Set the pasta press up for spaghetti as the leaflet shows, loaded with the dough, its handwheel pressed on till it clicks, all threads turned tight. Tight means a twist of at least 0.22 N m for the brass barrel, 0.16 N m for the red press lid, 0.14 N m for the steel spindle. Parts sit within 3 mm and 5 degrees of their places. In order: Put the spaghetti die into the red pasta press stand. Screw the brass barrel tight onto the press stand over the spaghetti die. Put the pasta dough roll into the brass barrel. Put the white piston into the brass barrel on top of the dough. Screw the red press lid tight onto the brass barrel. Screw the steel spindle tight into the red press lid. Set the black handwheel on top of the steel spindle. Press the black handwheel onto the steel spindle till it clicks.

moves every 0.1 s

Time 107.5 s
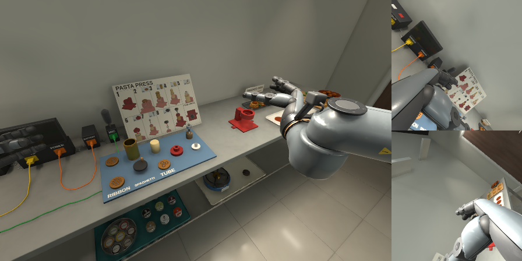C535 R546541355441495581581495559096t517487622i529606624m506607625r482607621e624535252 L410553317574497567562464430096t517513622i529394624m506393625r482393621e391598195 E488535

hold
R500498500 L500498500
R500494500e500494500 L500494500e500494500
R500488500e500487500 L500488500e501488500
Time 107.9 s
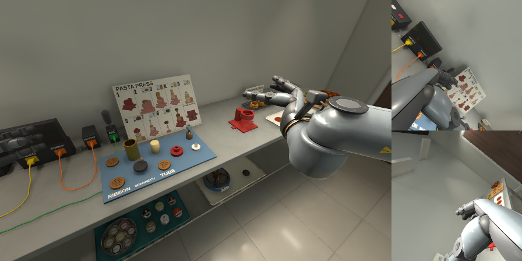C535 R546541355441495581581495559096t517487622i529606624m506607625r482607621e624536252 L410553317574497567562464430096t517513622i529394624m506393625r482393621e391599195 E488535

R500482500e500481500 L500482500e501482499
R500478499e500479500 L500478500e499478500
R500473500e500479499 L500474500e497476501
R500476500e500480499 L500476500e498478501
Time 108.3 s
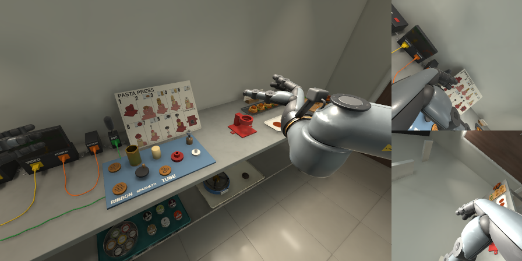C535 R546539355441495581581495559096t517487622i529606624m506607625r482607621e624537252 L410552317574497567562464430096t517513622i529394624m506393625r482393621e391599195 E488535

R500479500e500480500 L500479500e500480500
R500479500e500480500 L500479500e500480500
R500480500e500480500 L500480500e500480500
R501481500e500480500 L500480500e500480500
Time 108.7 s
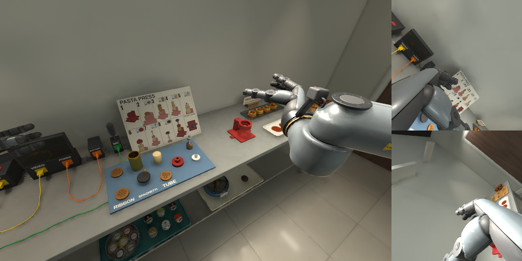C535 R546539355441495581581495559096t517487622i529606624m506607625r482607621e624537252 L410552317574497567562464430096t517513622i529394624m506393625r482393621e390598195 E488535

R500480500e500480500 L500480500e501480500
R500479500e500479500 L500479500e501480499
R500479500e500478500 L500479500e500479500
R500480500e500479500 L500480499e500479499
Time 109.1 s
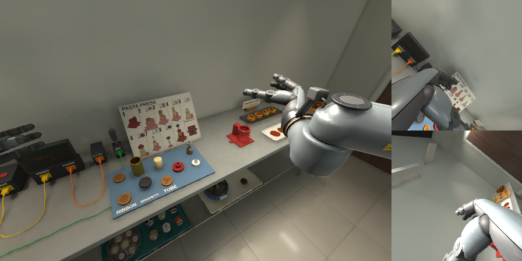C535 R546539355441495581581495559096t517487622i529606624m506607625r482607621e624537252 L410552317574497567562464430096t517513622i529394624m506393625r482393621e390599195 E488535

R500480500e500480500 L500480499e500480499
R500480500e500480500 L500480500e500481500
R500481500e500480500 L500481500e501481500
R500481500e500480500 L500482500e501481499
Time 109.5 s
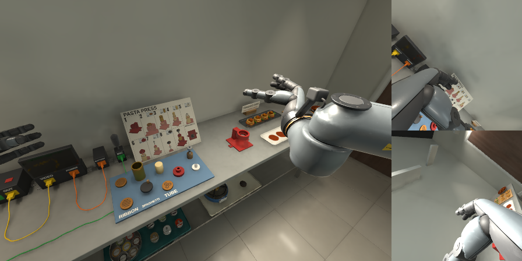C535 R546539355441495581581495559096t517487622i529606624m506607625r482607621e624537252 L410552317574497567562464430096t517513622i529394624m506393625r482393621e390599195 E488535

R500484500e500480500 L500484500e502482499
R500489499e500483501 L500489500e503486498
hold
hold
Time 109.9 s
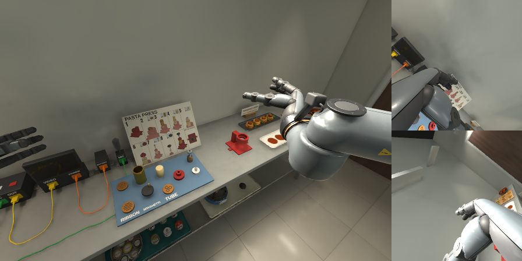C535 R546541355441495581581495559096t517487622i529606624m506607625r482607621e624535252 L410554317574497567562464430096t517513622i529394624m506393625r482393621e392598194 E488535

hold
hold
hold
R500499500
B503500494
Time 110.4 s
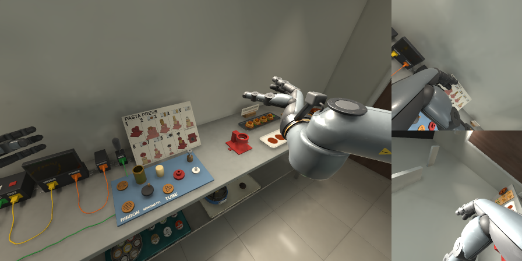C535 R546541355441495581581495559096t517487622i529606624m506607625r482607621e624535252 L410554317574497567562464430096t517513622i529394624m506393625r482393621e391598194 E488535

L500499500 B508500482
B513500467
R502501503 L501501504 B519499453
L502501504 B524499443
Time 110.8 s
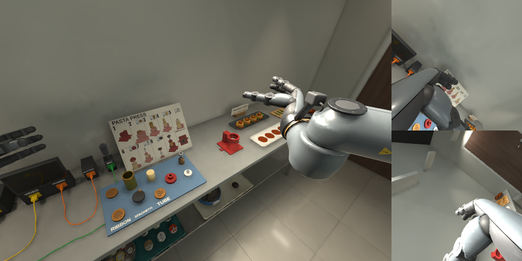C535 R546541355441495581581494559096t517487622i529606624m506607625r482607621e624536253 L410554317574497567562464430096t517513622i529394624m506393625r482393621e392598195 E488535

L502500503 B527498436
L502499502 B529498431
R501500500 B531498428
B531498427
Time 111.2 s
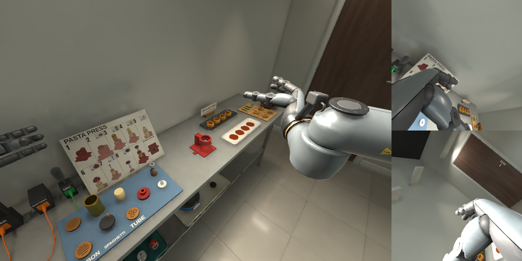C535 R546541355441495581581495559096t517487622i529606624m506607625r482607621e624536252 L410553317574497567562464430096t517513622i529394623m506393625r482393621e391598195 E488535

B530498428
B529498433
B526498441
B521499451
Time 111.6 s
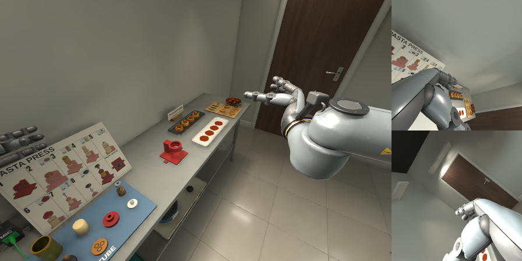C535 R546541355441495581581495559096t517487622i529606624m506607625r482607621e624536251 L410554317574497567562464430096t517513622i529394624m506393625r482393621e391598194 E488535

B516499463
R499499497 L499499496 B511499476
B506499488
R498499498 L498500497 B502499500
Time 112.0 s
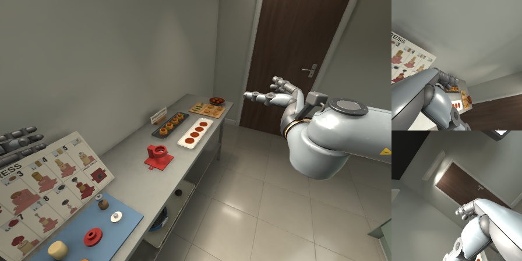C535 R546541355441495580581495559096t517487622i529606623m506607625r482607621e624536251 L410554317574497567562464430096t517513622i529394624m506393625r482393621e391598194 E488535

B502500511
B505500521
R499500501 B507500531
L499501502 B509500539
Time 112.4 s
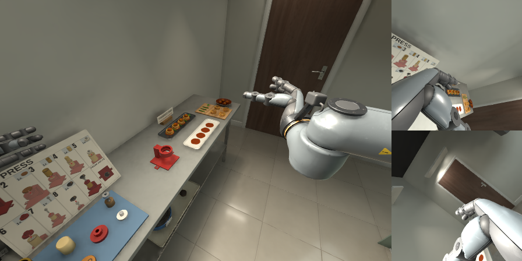C535 R546541355441495580581495559096t517487622i529606623m506607625r482607621e623536255 L410553317574497567562465430096t517513622i529394624m506393625r482393621e391598194 E488535

R498500502 B512500548
B514500555
L499500499 B515500563
R499500501 B517501569
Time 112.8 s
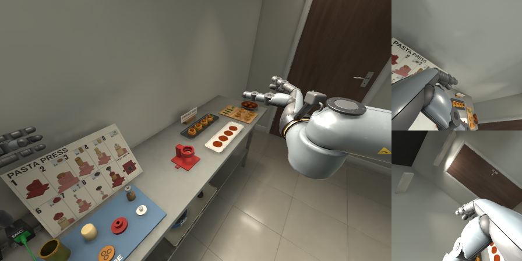C535 R545541355441495580581495559096t517487622i529606623m506607625r482607621e623535253 L410554316574497567562464430096t517513622i529394624m506393625r482393621e391598194 E488535

L499500500 B518501575
B519501579
L499500500 B520501581
R499499499 B520501583
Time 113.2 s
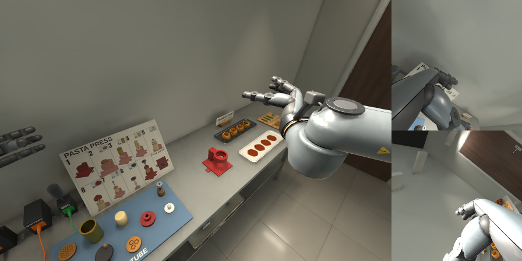C535 R545541355441495580581495559096t517487622i529606623m506607625r482607621e623535253 L409554316574497567562464430096t517513622i529394623m506393625r482393621e391599194 E488535

B520501584
B520502584
B520502582
B519502579
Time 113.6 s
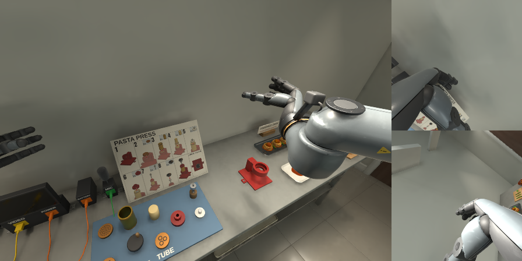C535 R545541355441495580581495559096t517487622i529606623m506607625r482607621e623535253 L409554316574497567562464430096t517513622i529394624m506393625r482393621e391599194 E488535

B518501572
B517501567
B515501561
B514501555
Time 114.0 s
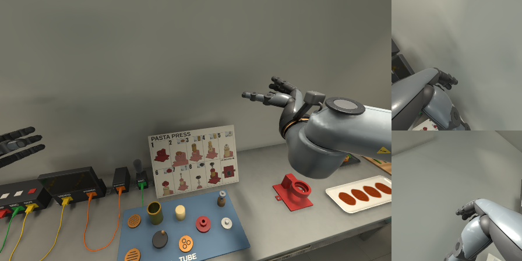C535 R545541355441495581581495559096t517487622i529606623m506607625r482607621e623535253 L409554316574497567562464430096t517513622i529394623m506393625r482393621e392599194 E488535

R501500499 B512501546
B509501537
L501499500 B507501528
L502499500 B505501518
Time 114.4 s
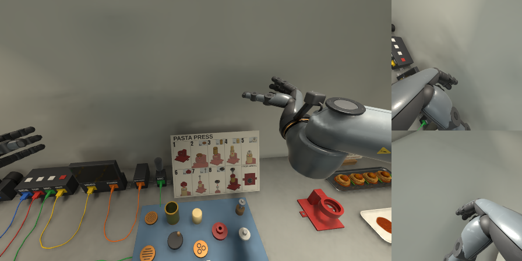C535 R545541355441495581581495559096t517487622i529606623m506607625r482607621e624535253 L410554316574497567562464430096t517513622i529394623m506393625r482393621e392598194 E488535

R502499498 B503500509
hold
hold
hold
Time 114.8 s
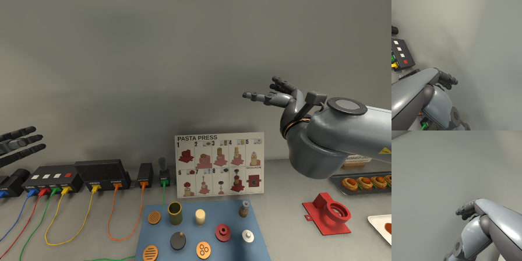C535 R546541355441495581581495559096t517487622i529606623m506607625r482607621e624535252 L410554317574497567562464430096t517513622i529394624m506393625r482393621e391598194 E488535

R500500500
hold
hold
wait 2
E497501
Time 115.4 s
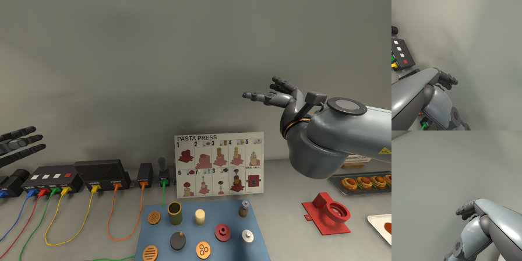C535 R546541355441495580581495559096t517487622i529606623m506607625r482607621e624535252 L410554317574497567562464430096t517513622i529394623m506393625r482393621e391598194 E488535

E479509
E449523
E415539
E389550
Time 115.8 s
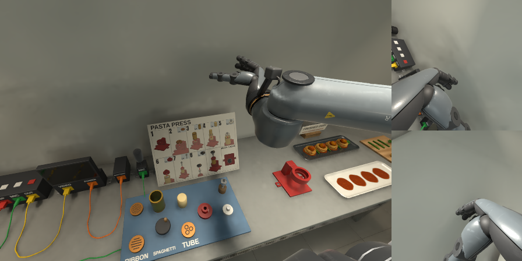C541 R514539363424495564564495576096t517487622i529606623m506607625r482607621e614533282 L391551293556497583577464446096t517513622i529394623m506393625r482393621e402596170 E474541

E378555
E385552
E408542
E443526
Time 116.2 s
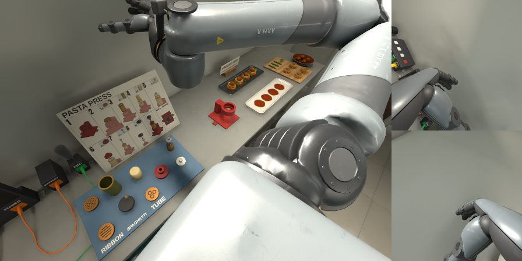C553 R452534357403495523523495597096t517487622i529606623m506607625r482607621e578529330 L374547239513497599593464487096t517513622i529394623m506393625r482393621e439592134 E447554

hold
hold
hold
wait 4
Rr500499500
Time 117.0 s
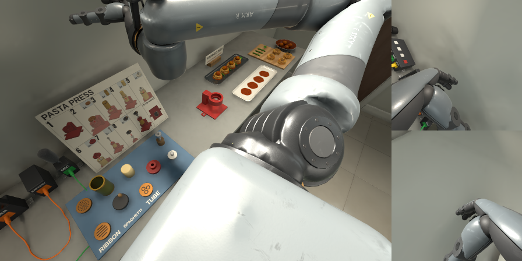C555 R444534354402495517517495598096t517487622i529606623m506607625r482607621e572528335 L373546232507497600593464493096t517513622i529394623m506393625r482393621e445591131 E444555

Rr502480501
Rr504449488
Rr505438458
Rr503460449
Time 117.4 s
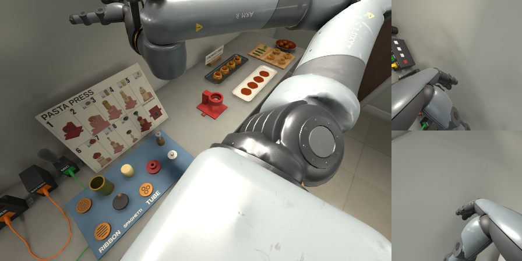C555 R444534354402495517517495598096t517487622i529606623m506607625r487544594e572528335 L373546232507497600593464493096t517513622i529394623m506393625r482393621e445591131 E444555

Rr500486462
hold
Rr500500495
hold
hold
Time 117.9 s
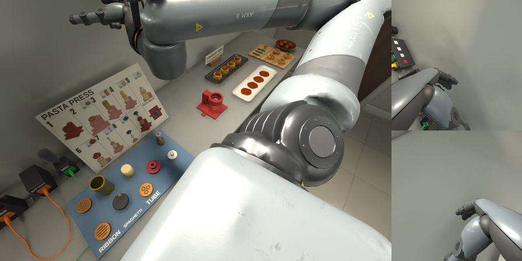C555 R444534354402495517517495598096t517487622i529606623m506607625r487540567e572528335 L373546232507497600593464493096t517513622i529394624m506393625r482393621e445591131 E444555

R501500502498500501500
R502501504496500502500
R503502506494501503500
R503503508492501503500e502505500
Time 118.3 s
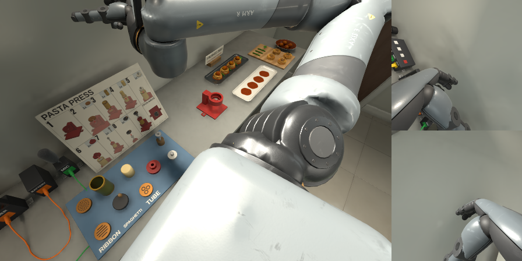C555 R445534356402493518518502598096t517487622i529606623m506607625r487540567e572529334 L373546232507497600593464493096t517513622i529394623m506393625r482393621e445591131 E444555

R504503509490501504500e503508500
R504504510488501506500e503508500
R505505511485501507500e502510500
R505505512483501508500e503511500
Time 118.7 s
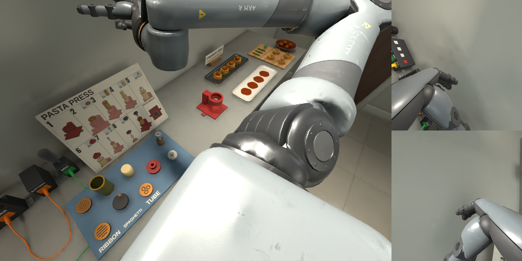C555 R447536361403488522518524595096t517487622i529606623m506607625r487540567e574533334 L373546232507497600593464493096t517513622i529394623m506393625r482393621e445591131 E444555

R504506512482501509500e503512501
R503508512480501511500e502514502
R502508511477501512500e500517503
R500509509475500513500e500517503
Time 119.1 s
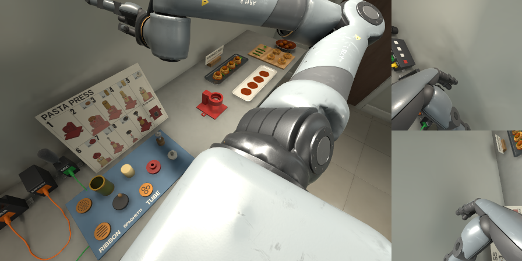C555 R448539366406480529513556582096t517487622i529606623m506607625r487540567e575539335 L373546232507497600593464493096t517513622i529394623m506393625r482393621e445591131 E444555

R498509507474499514500e500518503
R495510506472499515500e498521505
R492512503470499516500e494523507
R488514500468498516500e492522508
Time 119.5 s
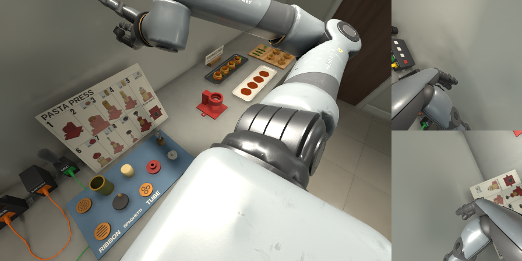C555 R446544369412473539495587549096t517487622i529606623m506607625r487540567e573548338 L373546232507497600593464493096t517513622i529394624m506393625r482393621e445591131 E444555

R484516497467497515500e489524509
R479518493466496514500e485523510
R475521488464495512500e480525511
R471523482464493510500e477523511
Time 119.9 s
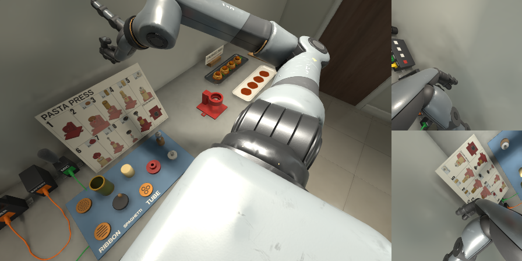C555 R436552365415479547474597497096t517487622i529606623m506607625r487540567e566557342 L373546232507497600593464493096t517513622i529394623m506393625r482393621e445591131 E444555

R467523477465492509500e474522511
R464522471465492506500e471519512
R463521465465491504500e467517511
R462518460466490502500e465513511
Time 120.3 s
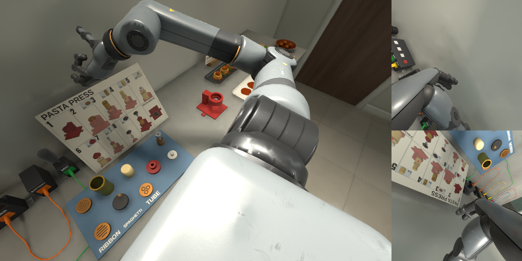C555 R420562351410496544470578445096t517487622i529606623m506607625r487540567e553566347 L373546232507497600593464493096t517513622i529394624m506393625r482393621e445591131 E444555

R461515455468490500500e462509511
R462513451469490498500e461505510
R464511449471490496500e459502508
R467511447473490494500e458500506
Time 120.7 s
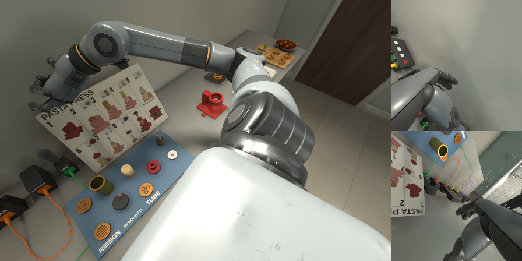C555 R404569329406518528482545413096t517487622i529606623m506607625r487540567e536568351 L373546232507497600593464493096t517513622i529394623m506393625r482393621e445591131 E444555

R471510446475490491500e459496505
R474510447478491490500e459491503
R477510449480492488500e459489501
R480511452483493487500e462485500
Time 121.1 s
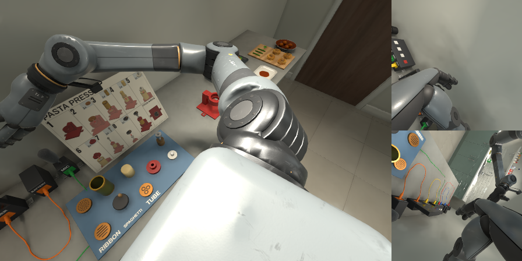C555 R394573308408537510497518402096t517487622i529606623m506607625r487540567e517565353 L373546232507497600593464493096t517513622i529394623m506393625r482393621e445591131 E444555

R483512456486495487500e464483498
R486513460488496486500e465481496
R488513466490497486500e468479495
R490513471493499486500e472480494
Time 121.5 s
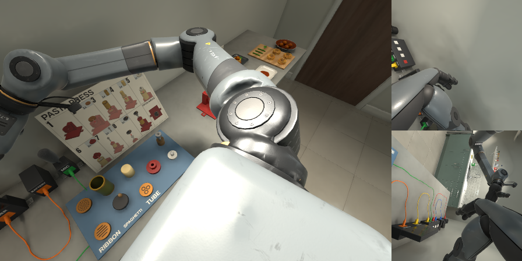C555 R387580288419558495505498400096t517487622i529606623m506607625r487540567e502556351 L373546232507497600593464493096t517513622i529394624m506393625r482393621e445591131 E444555

R491513476495500487500e475480493
R492513481496501488500e477477493
R493513486497502489500e481478492 Le500500500
R494511490499503490500e484481493
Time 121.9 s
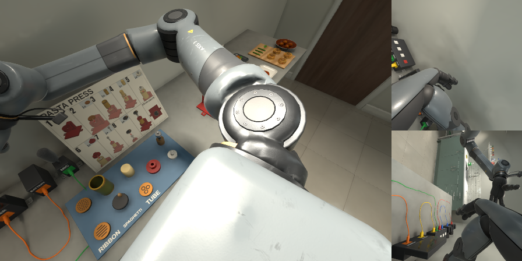C555 R384586281431572493501492400096t517487622i529606623m506607625r487540567e492547348 L373546232507497600593464493096t517513622i529394623m506393625r482393621e445591131 E444555

R495509493500504491500e485482492
R496510497500504492500e487484492
R495507498501503494500e490483493
R495506500501503495500e491486493
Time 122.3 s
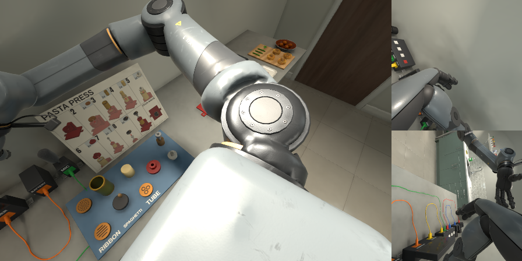C555 R381591279439579497495493400096t517487622i529606623m506607625r487540567e486539344 L373546232507497600593464493096t517513622i529394623m506393625r482393621e445591131 E444555

R496504501501503496500e494489495
R498503501501503497500e494491495
R499502501500502498500
R499501502500501499500
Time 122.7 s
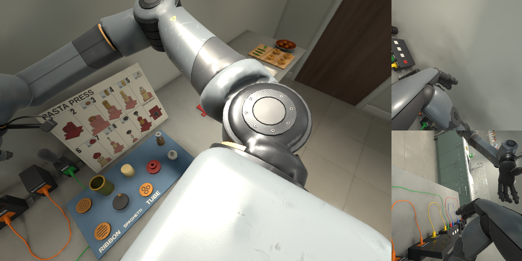C555 R381592280442582500491493401096t517487622i529606623m506607625r487540567e483536343 L373546232507497600593464493096t517513622i529394624m506393625r482393621e445591131 E444555

hold
hold
hold
R504505500501500498500t500502501i500499501m500498500
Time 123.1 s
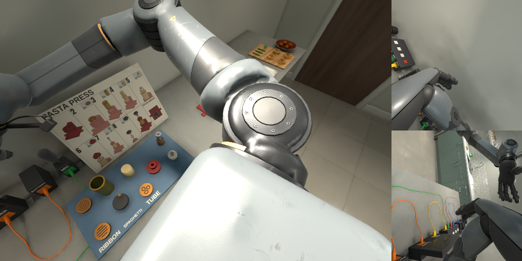C555 R381592280443582500491494401096t517487622i529606624m506607625r487540567e483535342 L373546232507497600593464493096t517513622i529394623m506393625r482393621e445591131 E444555

R508514501502501495500t500507502i499493501m500493500
R510528502503501493500t500511502i499489501m500488500
R510540502503502491500t500510501i499486501m500488500
R510548502502502488500t500509500i500497500m500494500
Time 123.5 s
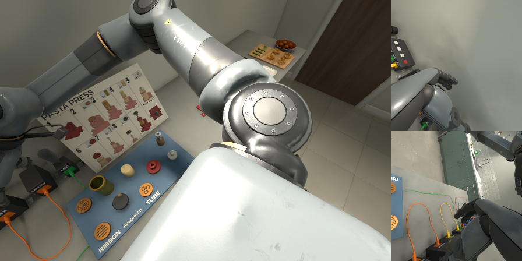C555 R385606281453588505488499401078t517499624i528592625m506594625r487540567e481536341 L373546232507497600593464493096t517513622i529394623m506393625r482393621e445591131 E444555

R510551501501502486500t500511501i500496501m500496500r500500498
R509552500500502485500t500499500i500499500r500500499
R508551499499502485500t500501500i500497500m500496500
R508551498498502485500t500500499r500500501
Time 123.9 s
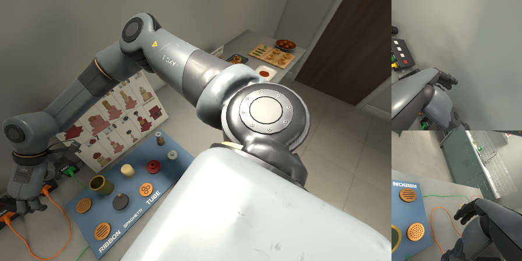C555 R390630281475597505486501401071t517503624i528590625m506590625r487540566e475545337 L373546232507497600593464493096t517513622i529394624m506393625r482393621e445591131 E444555

R508551498497501485500i500498499
R507550498497501486500t500508500i500496500m500495500r500500499
R506547498498501487500t501524499i499488500m500487499r500500497
R505538498498501490500t500499500i500501500m500501500r500500501
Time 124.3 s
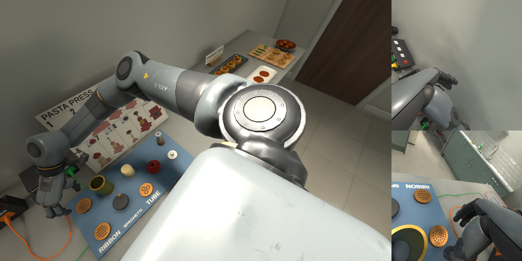C555 R394651279496600501485500401047t517518624i527582625m506582624r487540565e469560329 L373546232507497600593464493096t517513622i529394623m506393625r482393621e445591131 E444555

R504528498498501493500r500500501
R502514499
hold
hold
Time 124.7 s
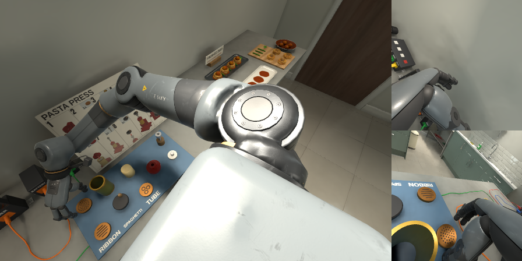C555 R395657279500600500484500401067t517505624i527589625m506589625r487540566e467566325 L373546232507497600593464493096t517513622i529394624m506393625r482393621e445591131 E444555

hold
R500500500
R500502498
R501504497
R501505497
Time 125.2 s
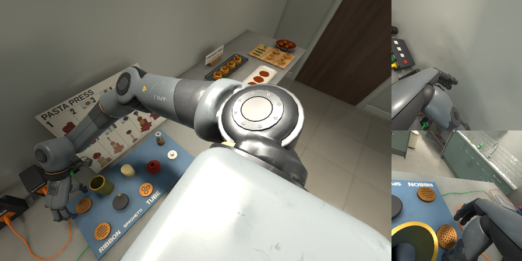C555 R395658278500600500484500401067t517505624i527589625m506589625r487540566e467566324 L373546232507497600593464493096t517513622i529394623m506393625r482393621e445591131 E444555

R501505497501500500500
R501505497
R501504498
R501505499
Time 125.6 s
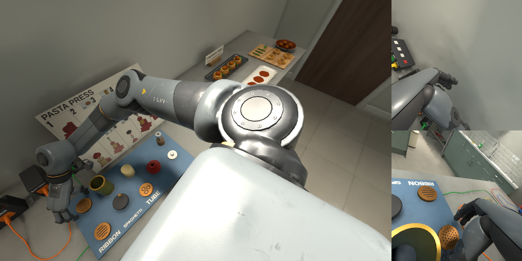C555 R395660277500600501484501401067t517505624i527589625m506589625r487540566e467567323 L373546232507497600593464493096t517513622i529394623m506393625r482393621e445591131 E444555

R500505499
R500506499
R500506500
R500505500
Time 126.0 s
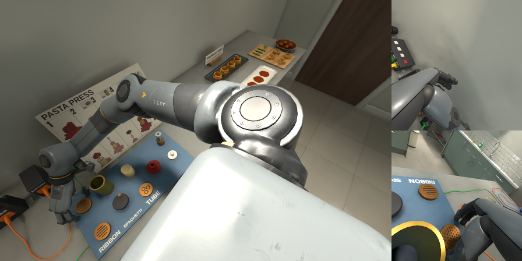C555 R395662277500600501484501401067t517505624i527589625m506589625r487540566e467569322 L373546232507497600593464493096t517513622i529394623m506393625r482393621e445591131 E444555

R500504500
R501503500
R501502500
R500502500
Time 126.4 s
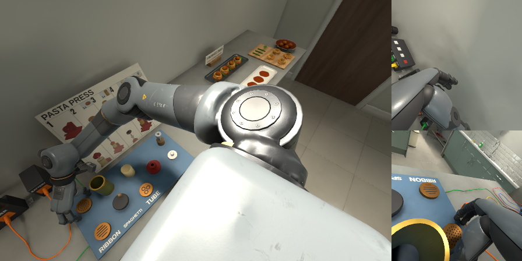C555 R395664277500600501484501401067t517505624i527589625m506589625r487540566e467570322 L373546232507497600593464493096t517513622i529394624m506393625r482393621e445591131 E444555

R500502500
R500503500
R500500500
hold
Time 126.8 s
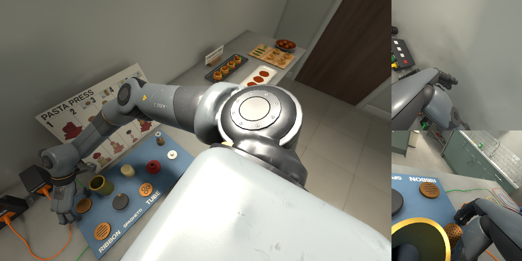C555 R395664277500600500484500401067t517505624i527589625m506589624r487540566e467571321 L373546232507497600593464493096t517513622i529394624m506393625r482393621e445591131 E444555

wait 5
R500501500
hold
hold
Rt500505500i500495500m500495500
hold
